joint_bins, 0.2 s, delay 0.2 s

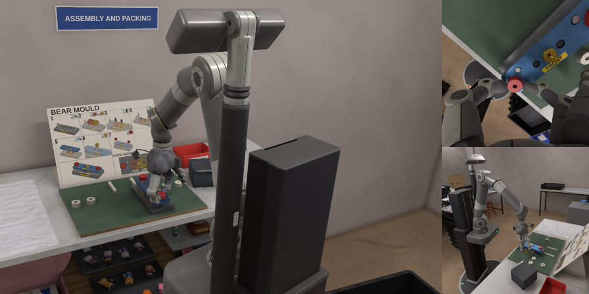R joints -35 8 -44 123 -8 60 28, 469 -50 68, 0 0 -100, 52 -85 0, 28, tips 0 -28 158, 30 125 157, 0 23 160, -30 124 157. Torso joints 596. Base. Camera -639 730 812, 67 -63 -38, -66 -75 6

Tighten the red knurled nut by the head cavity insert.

111 131 109 128 133 128 191 16 128 128 128 128 124 131 128 127 127 128 125 131 128 128 128 128
